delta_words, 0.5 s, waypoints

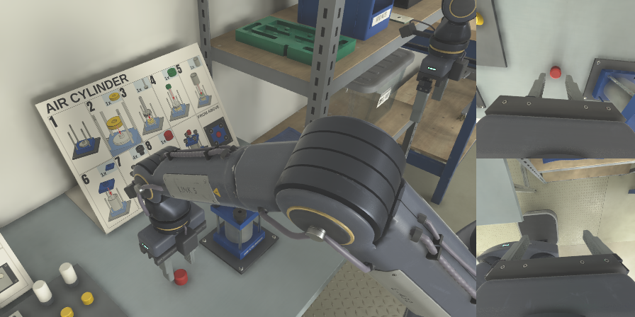R 410 443 738, 0 100 0, 67 0 74, 110. L -116 602 439, 0 100 0, 67 0 74, 40. Base. Camera 650, -1 62 78, 100 1 0

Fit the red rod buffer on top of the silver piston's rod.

R right 0 L left 1 down 33 away 1 B500500500
